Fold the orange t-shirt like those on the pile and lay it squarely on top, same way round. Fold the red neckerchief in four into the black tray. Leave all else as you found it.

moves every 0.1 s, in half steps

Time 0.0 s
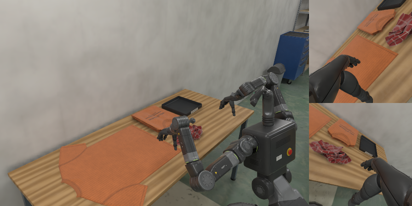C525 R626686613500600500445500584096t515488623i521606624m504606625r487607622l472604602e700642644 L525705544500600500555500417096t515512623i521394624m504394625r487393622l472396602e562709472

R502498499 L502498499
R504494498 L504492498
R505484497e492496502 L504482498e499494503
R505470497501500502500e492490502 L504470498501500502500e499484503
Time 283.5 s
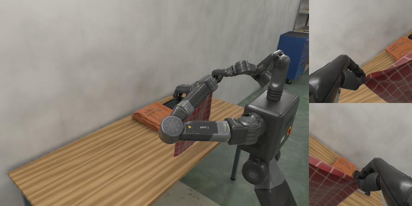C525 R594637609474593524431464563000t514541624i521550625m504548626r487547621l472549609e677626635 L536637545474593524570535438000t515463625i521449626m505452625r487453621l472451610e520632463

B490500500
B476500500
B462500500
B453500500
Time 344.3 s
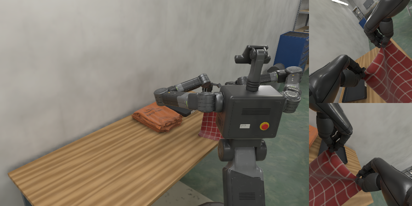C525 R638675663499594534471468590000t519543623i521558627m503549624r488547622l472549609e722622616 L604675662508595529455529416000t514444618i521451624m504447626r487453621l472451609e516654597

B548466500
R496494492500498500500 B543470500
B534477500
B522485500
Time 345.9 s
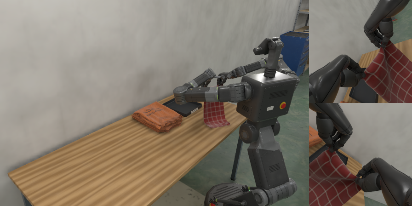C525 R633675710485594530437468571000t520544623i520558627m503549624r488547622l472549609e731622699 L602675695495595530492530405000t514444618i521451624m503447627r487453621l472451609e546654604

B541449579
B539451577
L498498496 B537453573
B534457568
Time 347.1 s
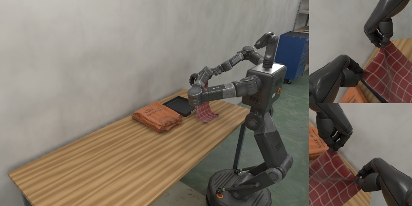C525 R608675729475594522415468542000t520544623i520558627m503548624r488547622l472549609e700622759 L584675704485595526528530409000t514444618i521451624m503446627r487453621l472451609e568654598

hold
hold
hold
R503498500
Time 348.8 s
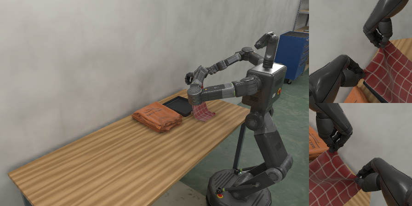C525 R599675737475594523416467542000t520544623i520558627m503548624r488547622l472549609e697623759 L575675712484595527528530409000t513444618i521450625m503446627r487453621l472451609e568654603

R469498529e489500497 L469498529t506484491i499516492m502512494
R469500529e490506498 L468498527t506481488i499517491m502513493
R468500530500500503500e485506495 L469498529501500501500t506485491i500515493m502512494
R469500529 L469498529t507482489i499516492m502513493
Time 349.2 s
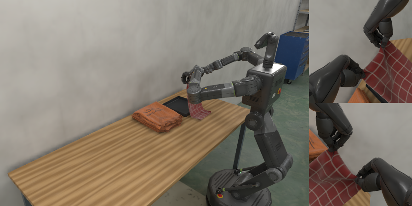C525 R592676743474593524416466542000t520544623i520558627m503548624r488547622l472549609e695624758 L569675718483595527528531409000t513443618i522453624m502446627r487453621l472451609e568654607

R469498529503500503500 L469500529503500503500t505488494i498511495m502511495
R469498529 L469500529t503495498i498506497m502509496
R468498530503500503500 L469500529t504499500i499505498m503507497
R468500530 L468498530501500501500t504498499
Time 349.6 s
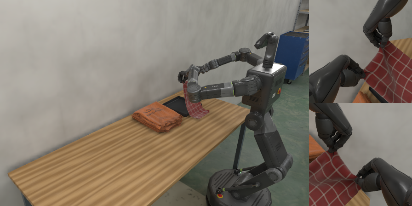C525 R585676749472593525416464541000t520544623i520558627m503548624r488547622l472549609e691625757 L562676724482594528528532410000t513443618i521452624m503446627r487453621l472451609e569654611

R469500529e482502492 L468498530503500503500
R469498529503500503500e481498491 L469498529
R469498529 L469498529t503494497i498509496m501509495
R469498529 L468498527t503498500i498507498m501508496e505490528
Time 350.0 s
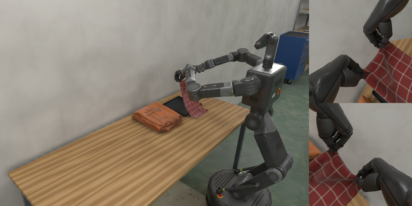C525 R578676756471592526417463541000t520544623i520558627m503548624r488547622l472549609e687626755 L555676730481594529527534410000t514443618i522452624m503446627r487453621l472451609e569653617

R469498529 L471500527503500503500e505490526
R471498527501500501500 L472498526i498507497
R478498520 L478498520t503495498i498510495m501509495
R485498514501500504500 L485498514t503497499i499509496m501508496
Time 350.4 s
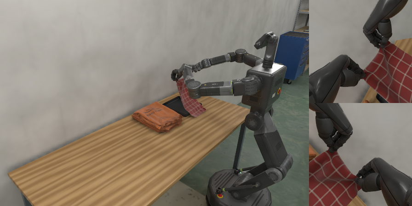C525 R572677761471592526417462540000t520544623i520558627m503548624r488547622l472549609e683627753 L549676736480593530527535410000t513444619i521451625m503446627r487453621l472451609e570652622

R494496508 L493498507
hold
hold
hold
hold
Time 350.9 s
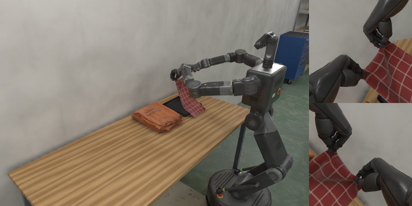C525 R570676762470591527417461540000t520544623i520558627m503548624r488547622l472549609e683627753 L547677737480593530527535410000t513443619i522451625m503446627r487453621l472451609e571652623

hold
hold
L503498497
hold
hold
R501498499
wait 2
R499502501 L499500501
R496506504 L496504504501500501500
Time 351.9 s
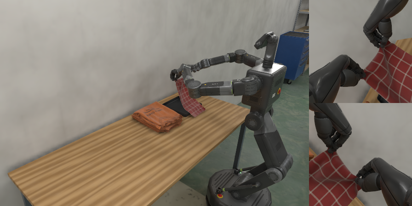C525 R570677763470591527417461540000t520544623i520558627m503548624r488547622l472549609e682628752 L547677737480593530527535410000t513443619i522451625m503446627r487453621l472451609e571652623

R491510508 L491510508
R487512512503500500500 L487514512501500501500
R484514515 L484516515503500503500
R482516513503498503500 L484516515
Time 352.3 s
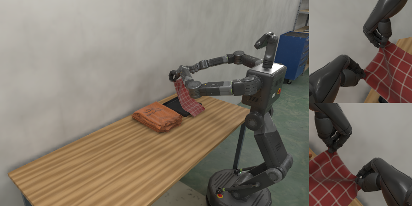C525 R567680765470591528417460540000t520544623i520558627m503548624r488547622l472549609e680630751 L544680740479592532526537411000t513444619i522451625m503446627r487453621l472451609e572653625

R484518512 L482516513503498503500
R484516515503500503500 L484516515
R484516515503500503500 L484516515503500503500
R482516513503500503500 L484516515
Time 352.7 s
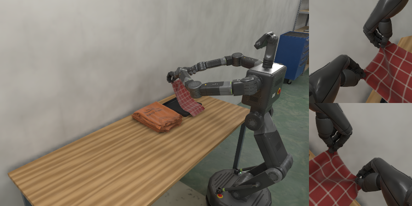C525 R563684768468590529418458539000t520544623i520558627m503548624r488547622l472549609e677634749 L540684743477592533526538411000t513444619i522451625m503446627r487453621l472451609e573654628

R485516514 L485516514503500503500
R487514512503500503500 L484514512
R490510510 L487510509
R493508507 L493506507501500501500
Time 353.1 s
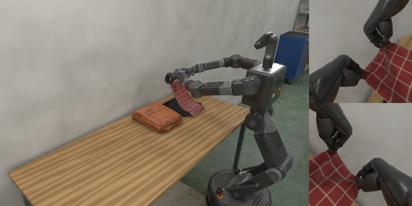C525 R560687771467589530418457538000t520544623i520558627m503548624r488547622l472549609e674637747 L536687745477591533526539412000t513444619i522451625m503446627r487453621l472451609e575655632

R497504503
hold
hold
hold
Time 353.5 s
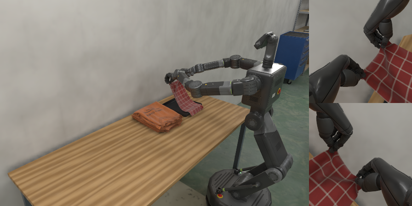C525 R559688771467589530418457538000t520544623i520558627m503548624r488547622l472549609e673638747 L536687746476591534526540412000t513444619i522451625m503446627r487453621l472451609e575655633

L503498500
hold
hold
hold
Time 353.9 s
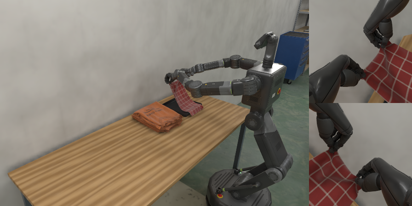C525 R559688771467589530418457538000t520544623i520558627m503548624r488547622l472549609e673638747 L536688746476591534526539412000t513444619i522451625m503446627r487453621l472451609e576655633

hold
hold
hold
hold
R499496501 L500498500
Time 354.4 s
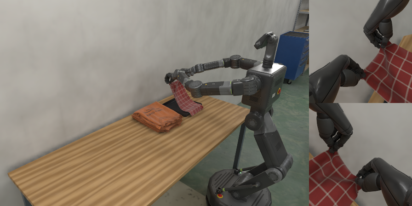C525 R559688771467589530418457538000t520544623i520558627m503548624r488547622l472549609e673638747 L536688746476591534526540412000t513444619i522451625m503446627r487453621l472451609e576655633

R496496504501500501500 L497496503501500501500
R493496507503500503500 L493496507503500503500
R491496508504500504500e485502489 L491496508503500503500
R490496510504500504500 L490496510504500504500
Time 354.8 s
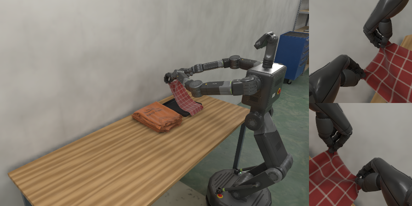C525 R557687773465588531419455537000t520544623i520558627m503548624r488547622l472549609e671638745 L534687748475590535525541412000t513444619i522451625m503446627r487453621l472451609e576655635

R488494511504500504500 L488494511504500504500
R488496511504502504500 L488496511504500504500
R490494510504502504500 L490496510504500504500
R493496507 L493496507
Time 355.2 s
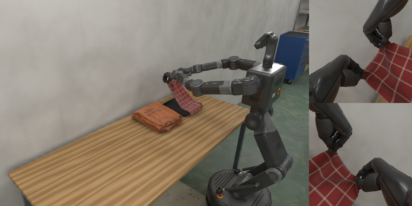C525 R554687776463586534421452537000t520544623i520558627m503548624r488547622l472549609e669639743 L531687750472588537524544413000t513444619i522451625m503446627r487453621l472451609e578655638

R495496507503500503500 L497496506
L500496503500500503500
hold
L503496497
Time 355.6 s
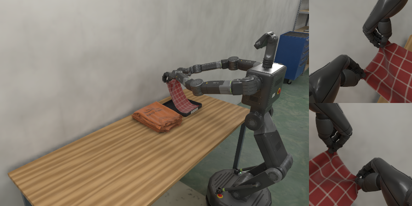C525 R553687776462586535421450536000t520544623i520558627m503548624r488547622l472549609e668640742 L530687751471588537523544413000t513444619i522451625m503446627r487453621l472451609e579654639

hold
hold
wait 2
R503496497
L506496497
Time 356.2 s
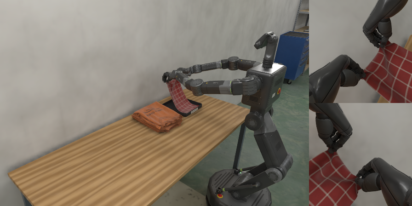C525 R553687776462586535421450536000t520544623i520558627m503548624r488547622l472549609e668640742 L530687751471588538523544413000t513444619i522451625m503446627r487453621l472451609e579654639

hold
hold
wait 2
L501496499
R501494499501502501500 L499494501503502500500
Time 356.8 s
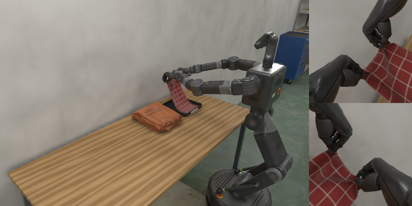C525 R553687776462586535421450536000t520544623i520558627m503548624r488547622l472549609e668640742 L531687751471588537523544413000t513444619i522451625m503446627r487453621l472451609e579654639

R500492500 L497490503504504502500
R499490501501504504500 L496488504503504503500
R499490501501506504500 L494488505503504503500
R497490500503506503500 L494488505503506503500
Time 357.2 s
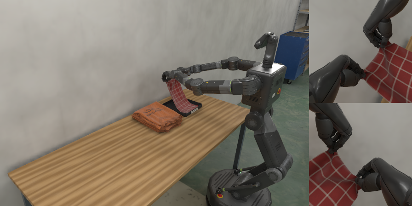C525 R553685777461585537423448538000t520544623i520558627m503548624r488547622l472549609e667640742 L529685752471587540520546414000t513444619i522451625m503446627r487453621l472451609e579654641

R499490501503504503500 L493490504503506503500
R499490501503504503500 L493488504503504503500
R499490501 L497490503503504503500
R500492500501504501500 L499492501
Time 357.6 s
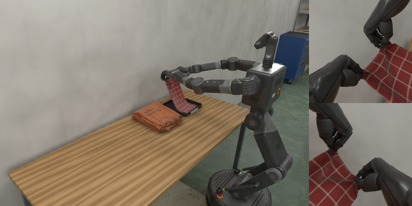C525 R551684777461584539425447539000t520544623i520558627m503548624r488547622l472549609e666641741 L527684754471586543516548414000t513444619i522451625m503447627r487453621l472451609e581653644

hold
hold
hold
hold
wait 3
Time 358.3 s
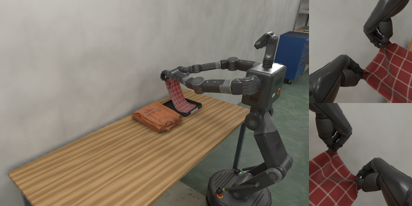C525 R551683778461583540426446540000t520544623i520558627m503548624r488547622l472549609e666641740 L527684754471586543516549414000t513444619i522451625m503446627r487453621l472451609e581653644

R504502499500498500500 L507500496500498500500
R504508499500494500500 L510506493500496500500
R507516499500492500500 L516516491499494499500
R509522498499490499500 L520522487499492499500
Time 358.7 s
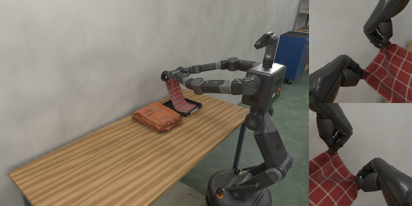C525 R552685777460583538424446538000t520544623i520558627m503548624r488547622l472549609e667642741 L528685753470586542518548414000t513444619i522451625m503446627r487453621l472451609e580654642

R510524496499490499500 L522522485499490499500e488510475
R513524496499490499500 L523522484499490499500e490512477
R514524492499490499500 L523522484499492499500t504493497i498510496m502509495e494518481
R516524491 L523524484500494497500t503494498i498509496e498524483
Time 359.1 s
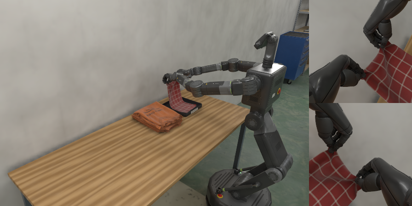C525 R553691777459584535421448533000t520544623i520558627m503548624r488547622l472549609e669644743 L531691750469586539524547415000t514443619i522451625m503446627r487453621l472451609e578657637

R518522487499496499500 L523524484500496497500t503497499i498508497m502508496e498522483
R520522484 L522522482499496499500
R522522482 L523522481
R523522484499498499500 L525520483
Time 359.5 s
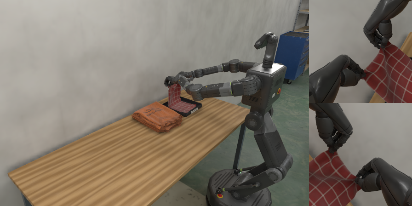C525 R557696774459585534420449532000t520544623i520558627m503548624r488547622l472549609e673647745 L535696747468587538527546416000t514443619i522450625m504446627r487453621l472451609e578662633

R523520481e515508511 L523520481
R525518483e518508511 L523520481
R525518480e518514511 L525518480
R526518481e519516509 L525518480
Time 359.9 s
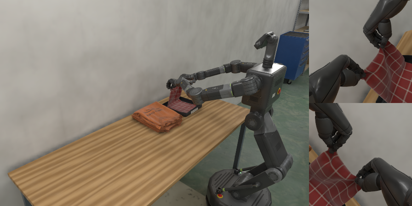C525 R561700771459585533420449531000t520544623i520558627m503548624r488547622l472549609e677649748 L540700744468587538527546416000t514443619i522450625m504446627r487453621l472451609e577667628

R525518480e518516508 L526518481
R523516481e517514506 L526516481
R525518480e518514508 L525520480499500499500
R526518481e518514508 L525518480
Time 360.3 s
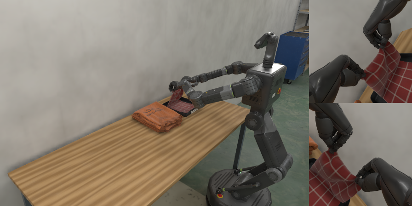C525 R566704767459585533420449531000t520544623i520558627m503548624r488547622l472549609e681652750 L545704740469587538527546415000t514443619i522450625m504446627r487453621l472451609e578671623

R526518481e517514506 L525518480
R525516480e515514505 L526516481
R526516478e517514506 L525516480
R525516480e515514505 L528518480
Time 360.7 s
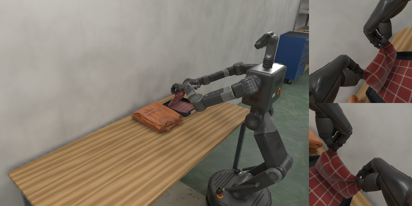C525 R571708763459585533420449531000t520544623i520558627m503548624r488547622l472549609e685655752 L550708736469587537527546415000t514443619i522450625m504446627r487453621l472451609e579676619

R525518480e514514503 L525516480
R523518481e515514502 L523516481
R523520481e513516502 L522520482
R522520482e513516502 L522520482
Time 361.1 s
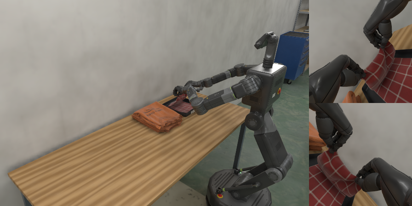C525 R575712759459585533420449531000t520544623i520558627m503548624r488547622l472549609e688658752 L554712733469587538527546415000t514443619i522450625m504446627r487453621l472451609e580679615

R523524484e511518500 L522524482
R520522484e510518499 L520522484
R519522485e509518498 L519524485
R516524485e507518496 L518522487
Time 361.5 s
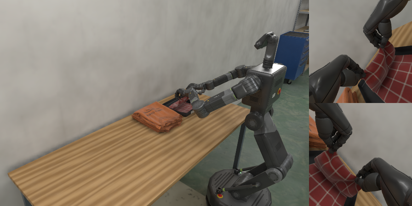C525 R579717756459585533420449531000t520544623i520558627m503548624r488547622l472549609e691661752 L558717730469587537527546415000t514443619i522450625m504446627r487453621l472451609e582684612

R515518489e506514497 L515518489
R512514492e504510499 L510512490
Re501506499 L506506495
hold
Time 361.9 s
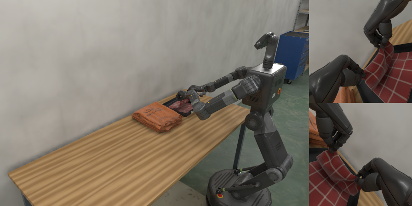C525 R581721755459585533420449531000t520544623i520558627m503548624r488547622l472549609e692663752 L560720728469587537527546415000t514443619i522450625m504446627r487453621l472451609e584686610

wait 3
R501498499
hold
L500498500
R500498500
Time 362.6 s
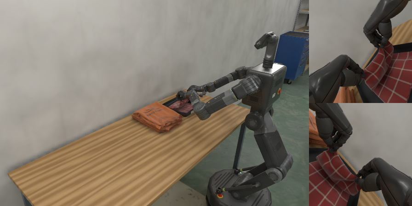C525 R581720755459585533420449531000t520544623i520558627m503548624r488547622l472549609e692663752 L560720728469587537527546415000t514443619i522450625m504446627r487453621l472451609e584686610

hold
R501498499
hold
R503498497501500501500 L503498497501500501500
R506498497503500503500 L504498496503500503500
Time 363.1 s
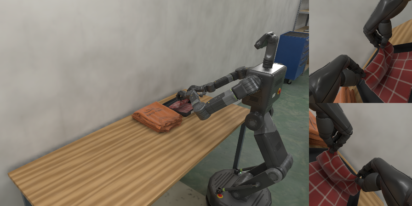C525 R581721755459585533420449531000t520544623i520558627m503548624r488547622l472549609e692664752 L560720728469587538527546416000t514443619i522450625m504446627r487453621l472451609e584686610

R507500496503500506500 L507500493504500504500
R510502493504500507500 L509502492505500506500
R512504492507500507500 L510504490507498507500
R512504492508502509500 L510504490507498510500
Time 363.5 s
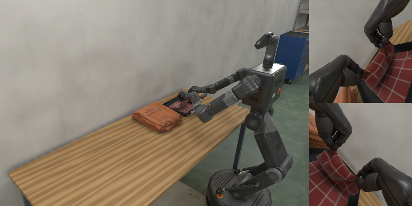C525 R583721754455582536422444529000t520544623i520559627m503548624r488547622l472549609e694667752 L561721727465584541525551418000t514444619i522450625m504446627r487453621l472451609e586689608

R512504492508502509500 L512504492507500510500
R512504492505500509500 L510504493507500507500
R512504492505500509500 L512506492507500507500
R512504492507500507500 L510504490507500507500
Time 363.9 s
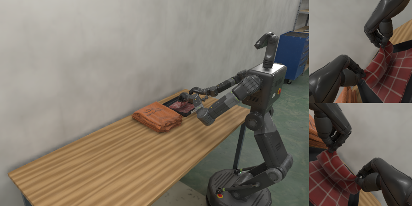C525 R585722752450577540426438527000t520544623i520559627m503548624r488547622l472549609e696671751 L563722725460580545522556420000t514444619i522450625m504446627r487453621l472451609e590694606

R512504492507500507500 L510504490505500509500
R510504493507500507500e504510496 L509504492505500509500
R512506492505500509500 L512506492507500507500
R510506493505500509500 L510504490507500507500
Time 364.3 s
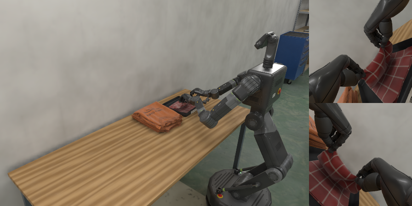C525 R586724751446573543429433524000t520544623i520559627m503548624r488547622l472549609e698673750 L565724724456576548519560422000t514444619i522450625m504446627r487453621l472451609e595698604

R512506492507500507500 L510506490507498507500
R510506493507500507500 L510504493507498507500
R510506490507500507500 L510506493505500509500
R510506493505502506500 L509504492505500509500
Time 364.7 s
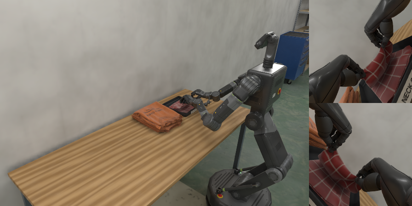C525 R588725750443568546433429521000t520544623i520559627m503548624r488547622l472549609e700676748 L566725723451571550516564425000t514444619i522450625m504446627r487453621l472451609e600702602

R509506492505502506500 L509506492507500507500
R509506492504500507500 L509506492505500506500
R510506490505500509500 L509508492505500506500
R510506493507500507500 L510506493507500507500e528518495
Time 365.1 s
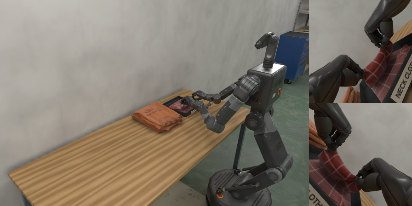C525 R590726748440563549437425519000t520544623i520559627m503548624r488547622l472549609e701679747 L568726721449567553513568427000t514444619i522450625m504446627r487453621l472451609e606706600

R509508492505500506500 L510506493507500507500e533518497
R509508492505500506500 L509506492504500507500
R509506492505500506500 L509508492504500507500
R507506493505500506500 L509508492505500506500
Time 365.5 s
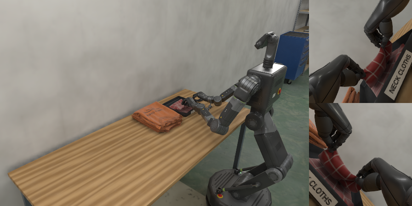C525 R591728747437559551440422516000t520545623i520559627m503548624r488547622l472549609e701682745 L569728720445563556509571430000t514444619i522450625m504446627r487453621l472451609e613710600

R506504495504500504500 L507506493504500504500
hold
L501498499
hold
hold
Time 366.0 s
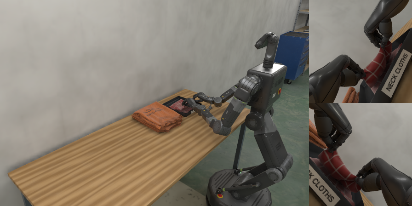C525 R592729747436557552441421515000t520545623i520559627m503548624r488547622l472549609e701683745 L570729720445561556508571431000t514444619i522450625m504446627r487453621l472451609e617712600

hold
hold
R499492501 L497492500
R496488504 L493488504
R490480507499500499500 L488480508499500499500
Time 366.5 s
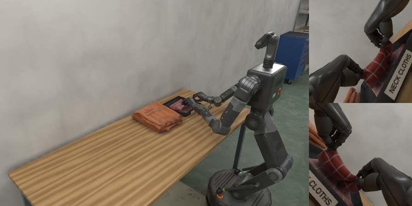C525 R591727748436558551441421515000t520545623i520559627m503548624r488547622l472549609e701682745 L569727721445561556509571431000t514444619i522450625m504446627r487453621l472451609e616711600

R488478508497502497500 L485478511497502497500
R485474511 L482472513497502497500
R485474511499502499500e488482508 L481474512497502497500
R484470512497502497500 L482474513497502497500
